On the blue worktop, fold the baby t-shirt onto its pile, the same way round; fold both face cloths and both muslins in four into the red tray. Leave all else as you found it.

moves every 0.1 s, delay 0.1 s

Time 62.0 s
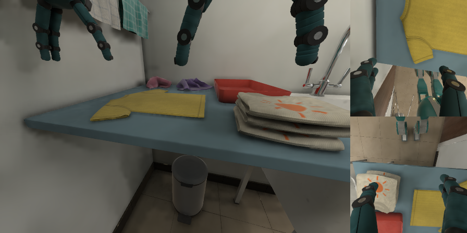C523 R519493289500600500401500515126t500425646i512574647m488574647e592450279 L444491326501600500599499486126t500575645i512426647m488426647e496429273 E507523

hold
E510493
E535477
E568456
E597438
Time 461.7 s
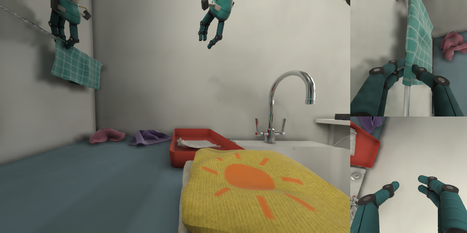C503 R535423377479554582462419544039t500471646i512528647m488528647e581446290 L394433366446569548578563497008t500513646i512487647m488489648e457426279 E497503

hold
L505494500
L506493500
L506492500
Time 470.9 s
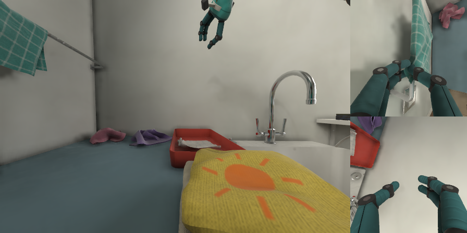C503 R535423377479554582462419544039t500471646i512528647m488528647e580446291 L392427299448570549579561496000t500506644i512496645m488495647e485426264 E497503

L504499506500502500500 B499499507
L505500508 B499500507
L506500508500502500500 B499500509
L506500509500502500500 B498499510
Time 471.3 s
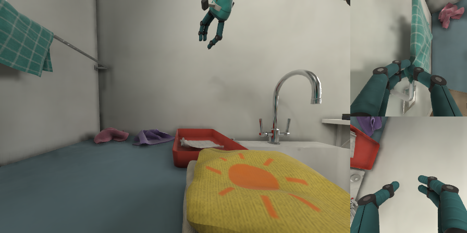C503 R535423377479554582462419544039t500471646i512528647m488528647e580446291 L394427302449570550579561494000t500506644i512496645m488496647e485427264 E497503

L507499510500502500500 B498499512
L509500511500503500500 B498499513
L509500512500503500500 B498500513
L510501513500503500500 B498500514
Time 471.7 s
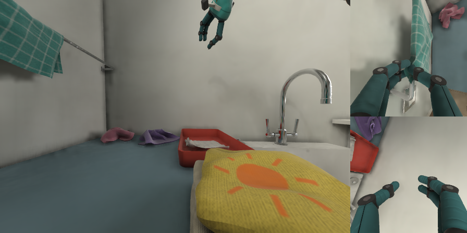C503 R535423377479554582462419544039t500471646i512528647m488528647e580446291 L398427306451570552579561491000t500506644i512496645m488495647e486428264 E497503

L511500514500503500500 B498499516
L512500514500504500500 B497499517
L513499515501504500500 B497499517
L513499515501504500500 B497499518
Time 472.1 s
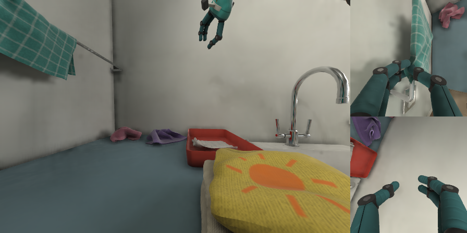C503 R535423377479554582462419544039t500471646i512528647m488528647e580446291 L403427312454570554578561487000t500506644i512496645m488495647e488430264 E497503

L513500516500504500500e505502497 B497499519
L515500516500504500500 B497499520
L516499516500504500500 B497499521
L517500517500504500500 B497499522
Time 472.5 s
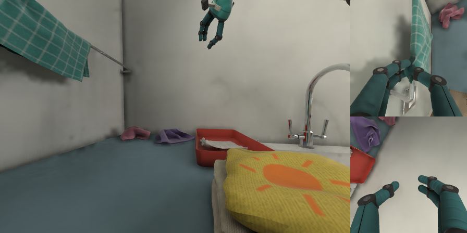C503 R535423377479554582462419544039t500471646i512528647m488528647e581446290 L408427318456570557577561484000t500506644i512496645m488495647e490431264 E497503

L517501517500505500500 B496499522
L518500517500505500500 B496498523
L519499516500505500500 B496498523
L520499517500505500500 B496499524
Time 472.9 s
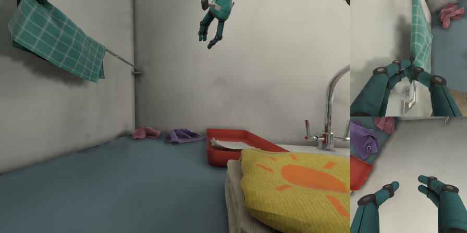C503 R535423377479554582462419544039t500471646i512528647m488528647e581446290 L416427326460570559576561478000t500506644i512496645m488495647e491433264 E497503

L520500518500505500500 B497499524
L519501517501505500500e504501497 B497499524
L521500517501505500500 B496499524
L522499516500505500500 B496498524
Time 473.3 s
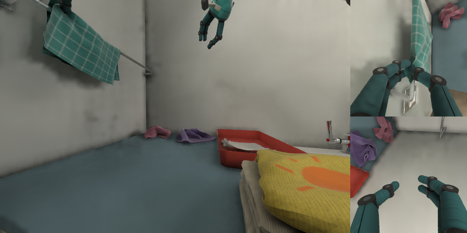C503 R535423377479554582462419544039t500471646i512528647m488528647e580446291 L426427334465570563574561472000t500506644i512496645m488495647e492434262 E497503

L522499515500505500500 B496498525
L522500516500505500500 B496499525
L523501516500505500500 B496499525
L522500515500505500500 B496499525
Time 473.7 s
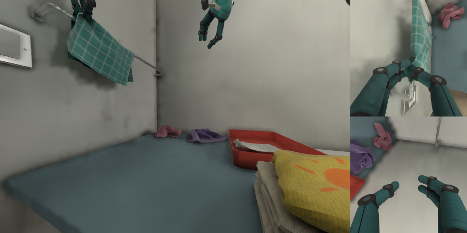C503 R535423377479554582462419544039t500471646i512528647m488528647e580446291 L435427340469570564572561468000t500506644i512496645m488496647e493435263 E497503

L523500515500505500500 B496498525
L523500514500505500500e502499497 B496498525
L524500513500505500500 B496499524
L523499512501505500500 B496499524
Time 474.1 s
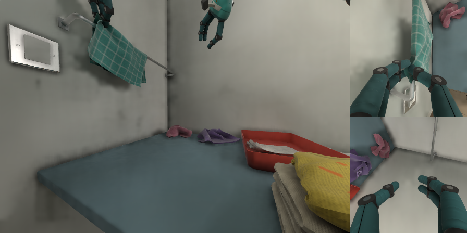C503 R535423377479554582462419544039t500471646i512528647m488528647e580446291 L446427347475570567569561462000t500506644i512496645m488496647e493435262 E497503

L522500512501505499500 B496499524
L523500512500505500500 B497499523
L523500511500505500500 B497499522
L522500510500505500500 B497498522
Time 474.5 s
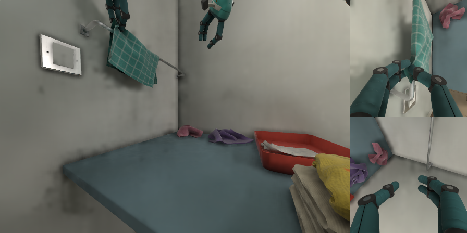C503 R535423377479554582462419544039t500471646i512528647m488528647e581446291 L455427351479570568566561457000t500506644i512496645m488496647e494436263 E497503

L521500509500505500500 B496498522
L521499509500504500500 B496499521
L520500508500504500500 B497499520
L519500507500504500500 B497499519
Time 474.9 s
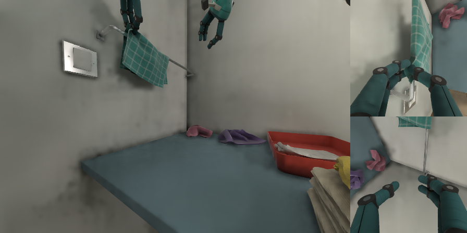C503 R535423377479554582462419544039t500471646i512528647m488528647e580446291 L466427356484570570563561452000t500506644i512496645m488496647e493436263 E497503

L519501508500504499500e500497498 B497499519
L519500507500504500500 B497499518
L517498505501503500500 B498499517
L516501505500503500500 B498499516
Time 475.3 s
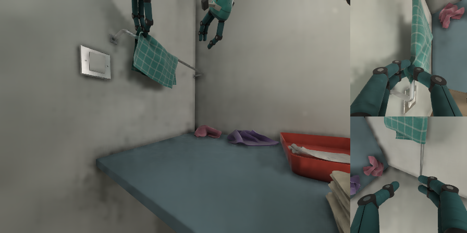C503 R535423377479554582462419544039t500471646i512528647m488528647e581446290 L474427358488570570561561449000t500506644i512496645m488496647e494435263 E497503

L516501506500503500500 B498499515
L515500505500503500500 B497500514
L513499503500503500500 B498500513
L511499502500503500500 B498499511
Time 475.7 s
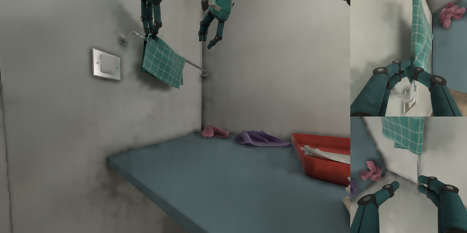C503 R535423377479554582462419544039t500471646i512528647m488528647e580446290 L481428360491570571558561447000t500506644i512496645m488496647e493435263 E497503

L511500503 B498499510
L511501503500502500500 B498500509
L509500502 B499500509
L506500502500501499500 B499500507
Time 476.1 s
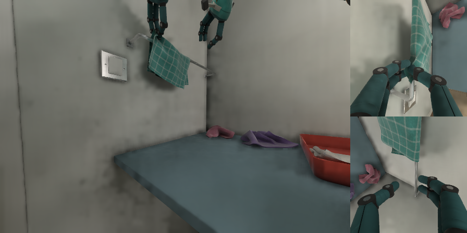C503 R535423377479554582462419544039t500471646i512528647m488528647e580446290 L486428361493570571556561445000t500506644i512496645m488496647e493435263 E497503

L505500502500501500500 B499499506
L505500502500501500500 B499499505
L505499501500501500500 B500500504
hold
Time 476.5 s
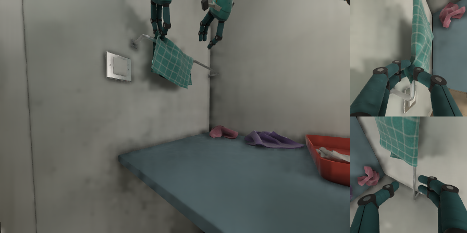C503 R535423377479554582462419544039t500471646i512528647m488528647e581446290 L488427362494570571556561444000t500506644i512496645m488496647e492435264 E497503

L500501500
hold
hold
hold
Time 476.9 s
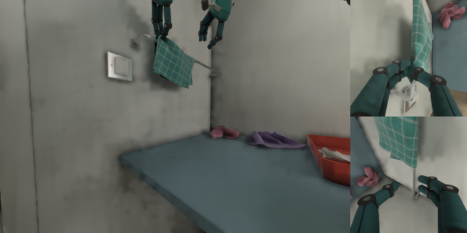C503 R535423377479554582462419544039t500471646i512528647m488528647e581446290 L489428362495570571555561444000t500506644i512496645m488496647e492435264 E497503

hold
hold
hold
hold
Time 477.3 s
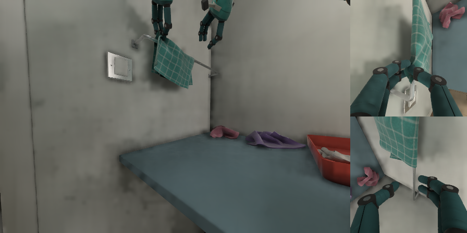C503 R535423377479554582462419544039t500471646i512528647m488528647e581446290 L489428362495570571555561444000t500506644i512496645m488496647e492435264 E497503

hold
hold
hold
hold
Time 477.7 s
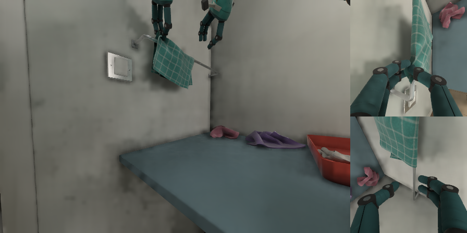C503 R535423377479554582462419544039t500471646i512528647m488528647e581446290 L489428362495570571555561444000t500506644i512496645m488496647e492435264 E497503

hold
R497501502
R493503505
R488504507500499500500
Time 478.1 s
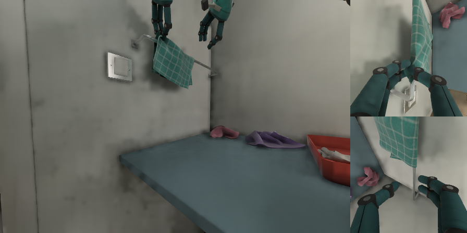C503 R534424378479554582462419544039t500471646i512528647m488528647e579446291 L489428362495570571555561444000t500506644i512496645m488496647e492435264 E497503

R485505509
R484506510501499499500
R483506510501498499500
R484505510
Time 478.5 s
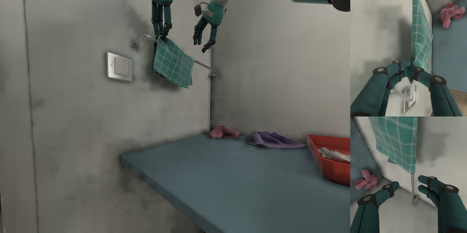C503 R528426381479554581461419543039t500471646i512528647m488528647e575446292 L489428362495570571555561444000t500506644i512496645m488496647e492435264 E497503

R484505509501499500500
R487505508
R492504506
R496501503
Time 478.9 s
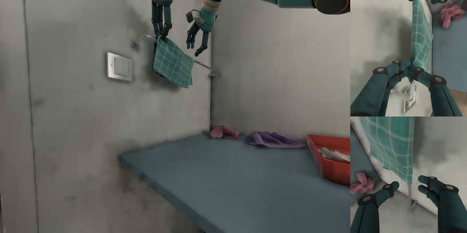C503 R522428385477553582460419542039t500471646i512528647m488528647e570447293 L489428362495570571555561444000t500506644i512496645m488496647e492435264 E497503

hold
hold
hold
hold
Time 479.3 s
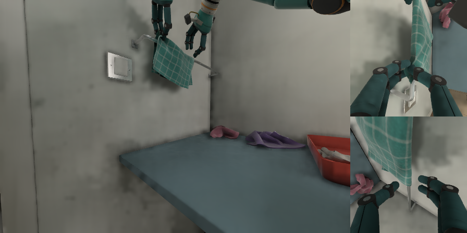C503 R521428386477553582460419542039t500471646i512528647m488528647e568446293 L489428362495570571555561444000t500506644i512496645m488496647e492435264 E497503

hold
hold
R501500500
hold
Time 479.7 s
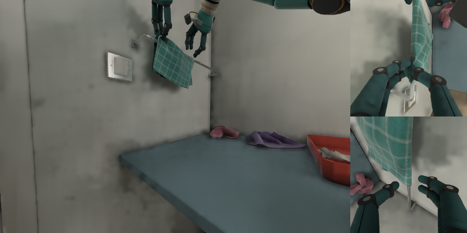C503 R521428386477553582460419542039t500471646i512528647m488528647e569447293 L489428362495570571555561444000t500506644i512496645m488496647e492435264 E497503

hold
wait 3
R499502502
R498504504
R497505507
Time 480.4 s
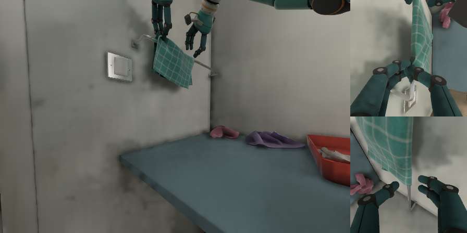C503 R521429387477553582460419542039t500471646i512528647m488528647e568447293 L489428362495570571555561444000t500506644i512496645m488496647e492435264 E497503

R497506508
R497507509
R497507509
R497505507
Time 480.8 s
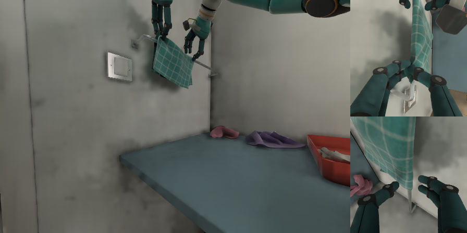C503 R520432390477553582460419542039t500471646i512528647m488528647e566447294 L489428362495570571555561444000t500506644i512496645m488496647e492435264 E497503

R498503504
R499502502
hold
hold
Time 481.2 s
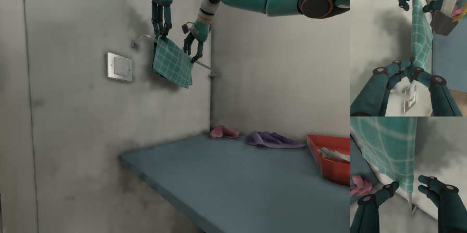C503 R519433392477553582460419542039t500471646i512528647m488528647e565448294 L489428362495570571555561444000t500506644i512496645m488496647e492435264 E497503

hold
R497500498
R495500495
R496500496
hold
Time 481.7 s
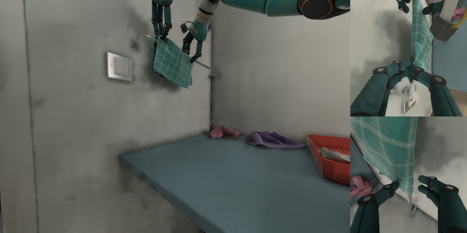C503 R518433391477553582460419542039t500471646i512528647m488528647e565448294 L489428362495570571555561444000t500506644i512496645m488496647e492435264 E497503

hold
Rt500505500i500495500m500495500
hold
Rt500505500i500495500m500495500
Rt500505500i500495500m500494500
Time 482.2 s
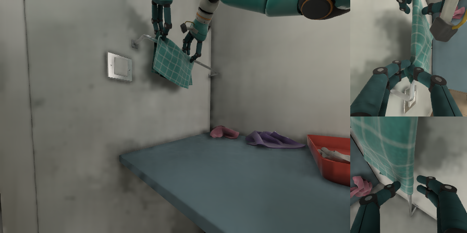C503 R518433391477553582460419542031t500476646i512524647m488524647e565448294 L489428362495570571555561444000t500506644i512496645m488496647e492435264 E497503

Rt500505500i500495500m500495500
Rt500505500i500495500m500494500
Rt500505500i500495500m500494500
Rt500505500i500495500m500494500
